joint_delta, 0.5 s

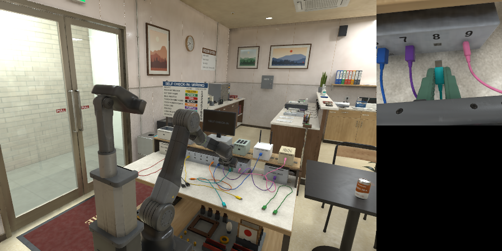R joints 6 34 83 11 24 -15, 683 -114 50, 63 1 -78, 2 -100 0, 14. Torso joints 331. Base. Camera -555 -516 656, 83 50 -24, 51 -86 2

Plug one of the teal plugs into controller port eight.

R497526458492512511486 B500500500
